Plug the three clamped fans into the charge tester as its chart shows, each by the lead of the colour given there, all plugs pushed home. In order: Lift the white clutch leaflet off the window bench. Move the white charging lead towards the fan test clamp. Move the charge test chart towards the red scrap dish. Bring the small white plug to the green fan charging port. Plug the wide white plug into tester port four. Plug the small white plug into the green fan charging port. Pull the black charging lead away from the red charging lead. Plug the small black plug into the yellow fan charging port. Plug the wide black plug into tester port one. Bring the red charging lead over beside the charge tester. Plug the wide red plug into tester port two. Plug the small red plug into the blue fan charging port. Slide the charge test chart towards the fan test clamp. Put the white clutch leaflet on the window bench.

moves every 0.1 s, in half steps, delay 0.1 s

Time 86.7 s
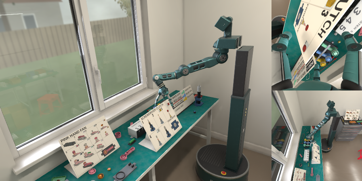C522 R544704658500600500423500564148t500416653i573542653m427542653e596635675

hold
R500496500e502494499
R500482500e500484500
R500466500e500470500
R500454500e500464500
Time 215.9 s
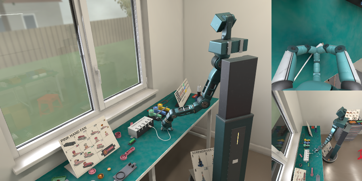C522 R546762639509584553593473527000t500493638i506504638m493504637e619686609

R503462499t500513490i483490486
R503476499
hold
hold
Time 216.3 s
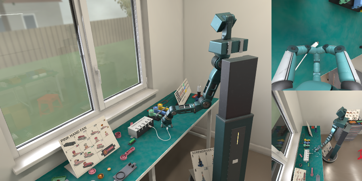C522 R547755639509584553593473526000t500493637i506503637m494504636e622687609

hold
Rt500509492i488493488m512493489
Rt500498497i499500495m501500496
R502498501t500488499i510506499m490506499
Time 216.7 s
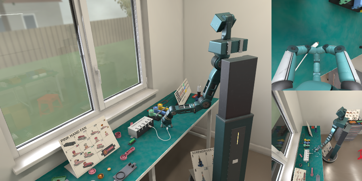C522 R546755639509584553593473526000t500493637i506503637m494504636e622687609

R500498500t500485501i513508501m488507501
R500500500t500489501
Ri506504501
hold
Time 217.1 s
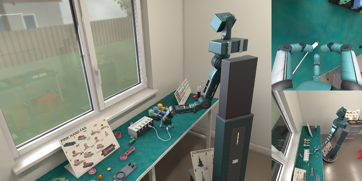C522 R546755639509584553593473526022t500480637i516509636m484509636e622687609

hold
R500498500
R500496500t500501500i499500500
R500496500
R501496498
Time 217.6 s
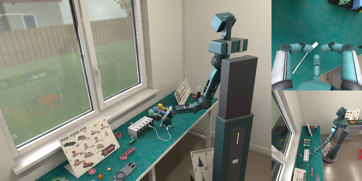C522 R546754639509584553593473526025t500479636i518511636m482510637e622687609

R504494495496500501500
R506494489491500501500
R510496482486500504500
R514496477482500504500
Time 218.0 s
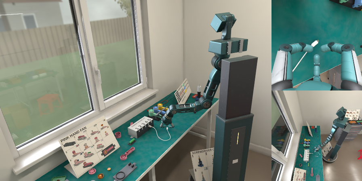C522 R547753637508586550593475528025t500480636i518510636m482510637e623688609

R515494475480500504500
R513494475480500502500
R511496480485500501500
R509498486491500501500
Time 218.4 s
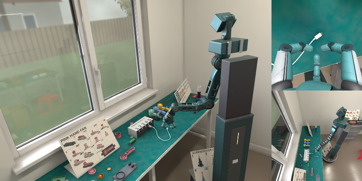C522 R550752631506593537593482531025t500480636i518510636m482510637e628689609

R504500493496500501500
R501500496
hold
hold
hold
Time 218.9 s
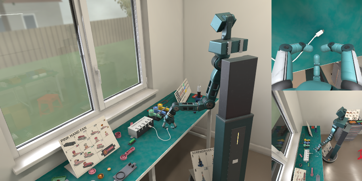C522 R551752630506594534593483531025t500480636i518510636m482510637e630689609

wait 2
R494510511t500503500i497498500m504498500
R488520521503498499500t500502499i496498498m504498498
R485532533t500501500i499499500m502499500
R483540538504498499500t500502499i497498498m503498498
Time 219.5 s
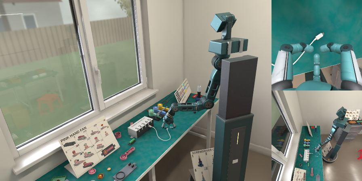C522 R550754632506594535593482532020t500482636i516509636m484509636e628689609

R485538531t500506497i493496495m508496495
R492532516502498501500t500500501i499500500m501499500
R498524506t500503499i496497498m505497498
R500516500502500501500t500500502i501501503m499501503
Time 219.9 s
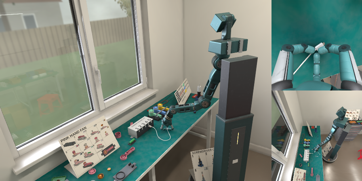C522 R547763638506593537593481533011t500484635i512507633m489506634e622687611

R500508500507500498500t500503501i498499502m502499502
R500502500513500498500t500503502i499499503
R501502503522500497500t500500501i501501501m498501502
R501504503527500496500t500503498i497498498m503498499
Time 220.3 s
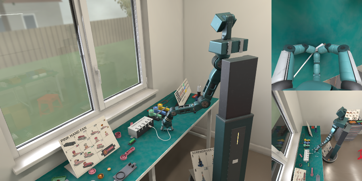C522 R547764639507590543592478531007t500487637i510506636m491505634e621687611

R499504502520500496500t500507495i491495494m508496496
R499504502t500511493i486492490m512493492
R501504503t500510493i488493490m511494492
Rt500508495i490494493m510494493
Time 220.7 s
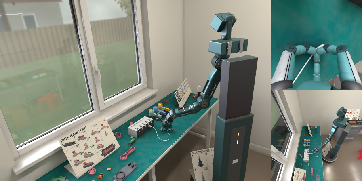C522 R546764639508584553592473528000t500492634i507504633m493504633e619686609

Rt500498503i502501503m497502504
Rt500502503i499499503m501499504
Ri498499503
Rt500503501
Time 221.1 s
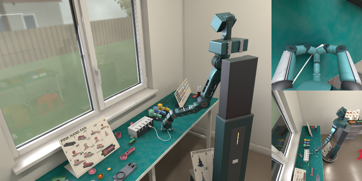C522 R546764639508584553592473528000t500492636i507504636m493504635e619686609

Rt500499500i499500500m499500501
Rt500505496i494496495m505497496
Rt500509493i488493490m511494491
Rt500512492i485491487m514492489
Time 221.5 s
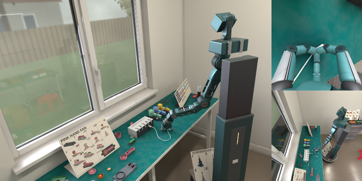C522 R546764639508584553592473528000t500492636i507504636m493504635e619686609

Rt500512492
Rm514492489
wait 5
Rt500509494i488493490m512493491
R505504504t500501497i496498495m504497496
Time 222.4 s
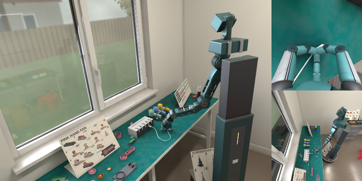C522 R546764639508584553592473528000t500493635i506503635m494504635e619686609

Rt500493500i505503500m495503500
R503506503496500501500t500490501i509505501m492505501
R502504501487500502500m492505503
R502502501478500503500t500495502m493504504
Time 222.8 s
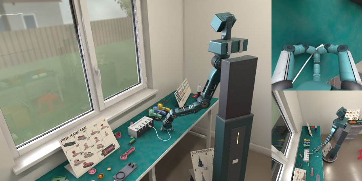C522 R547764639508586551592474529009t500486635i511506635m491505633e620687609

R502502501476500502500m494504504
R503502499480500502500t500498501
R501504498489500502500m496502502
hold
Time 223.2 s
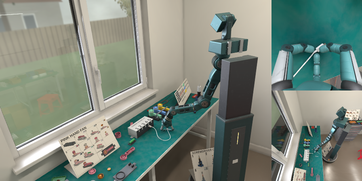C522 R547764639506592538593481533017t500483636i515508636m485508636e621687611

R501504498
hold
Rt500499501
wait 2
R502506501507500498500
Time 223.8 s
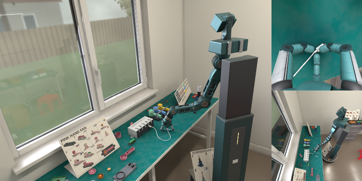C522 R547764639505593537593482533018t500483636i515509636m485509636e621687612

R501506503514500496500t500502501i498499500m500500502
R501506503511500498500t500504501i496498500m503498501
R501506503
Rt500504500i496498500m504498500
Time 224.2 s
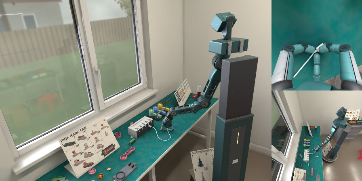C522 R547764639506590542592479532013t500486636i513507636m486508636e621687611

Rt500503500i497498500m504498500
Rt500501499i497498499m502499499
Rt500506496i491495495m508495495
Rt500508494i488493492m511494492
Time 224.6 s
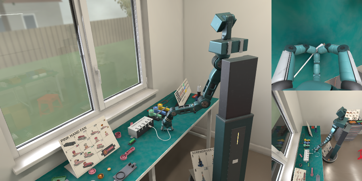C522 R547764639507590543592478531007t500489636i510506636m489506636e621687611

R500506500503500499500m512493491
R499504502511500498500t500506496i496498498m508495494
R499504502518500498500i496498499
R499504504513500498500i497498499
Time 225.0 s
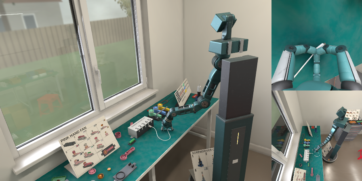C522 R547764639508588547592476530002t500490635i506503633m491505635e620687610

R501506504506500500500t500507496i494496496m509495494
Rt500510493i490494492m513493490
Rt500511492i489494491m513492489
hold
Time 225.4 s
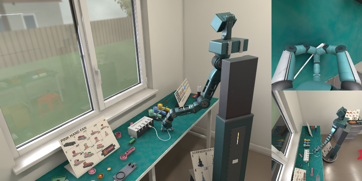C522 R547764639508586550592474529001t500490636i506503633m491505635e620686610

hold
hold
hold
hold
R499498502
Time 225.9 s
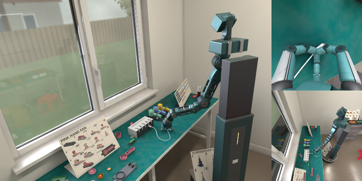C522 R547764639508586550592474529001t500490636i506503633m491505635e620686610

R500488500500498500500
R499476502500496500500t500510493i490494493m512493490
R497464508501494498500t500508495i493496495m510494493
R499454516504484495500
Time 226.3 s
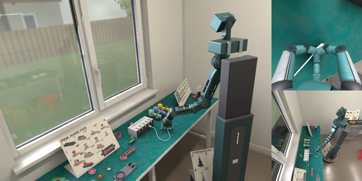C522 R547761639508586550591474531001t500491636i505503634m491505636e621687610

R497450527504470493500i492496495
R500452536505458491500m510494492
R504456544507452492500
R512462546506450496500
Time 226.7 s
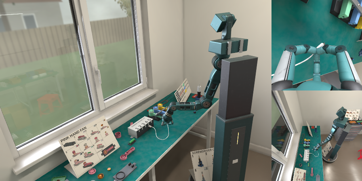C522 R547750646500584554579468551001t500491636i505503634m491505636e624688611

R519472549504450499500
R521486551503450503500
R517502556503450503500
R506516563504452506500
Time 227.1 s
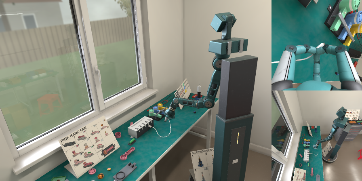C522 R550745656479583552555466576001t500491636i505503634m491505636e632689613

R498526567504456508500
R493530565504460508500
R489528557504466508500
R490520541502476505500
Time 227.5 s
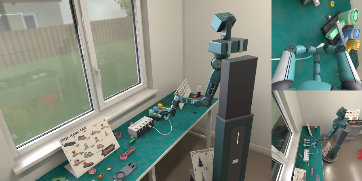C522 R549751670459580544531467589001t500491636i505503634m491505636e630689619

R494510523503486503500
R498504512
hold
R500500500500500500500
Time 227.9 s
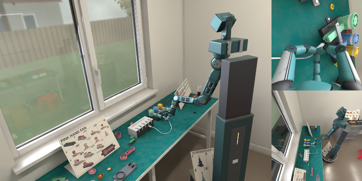C522 R548753675453578541523466591001t500491636i505503634m491505636e627687625

hold
hold
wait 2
R497500501506498494500
R497502503513498487500
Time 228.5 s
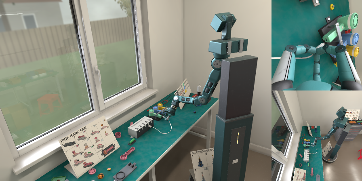C522 R548753675454579541523465591001t500491636i505503634m491505636e627687625

R497502503513498486500
R497502503513498487500
R497500501509498492500
hold
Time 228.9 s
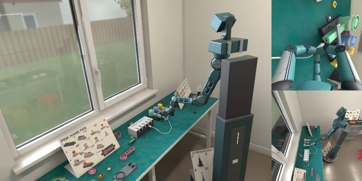C522 R547754676461578548517455587001t500491636i505503634m491505636e624686624

hold
hold
hold
R497500501
R496502501
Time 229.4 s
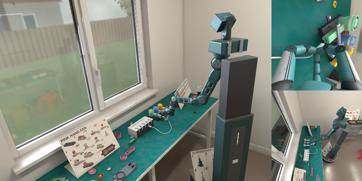C522 R547754675461578549517454587001t500491636i505503634m491505636e624686624

R493500502
R491500501
R490500503
R492502504498502499500
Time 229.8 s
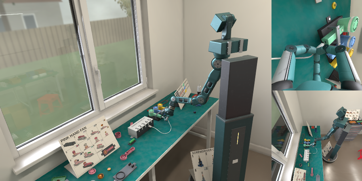C522 R545754676461578549517454587001t500491636i505503634m491505636e623686625

R496502505
R498502506500500500500
R498504506
R498502506
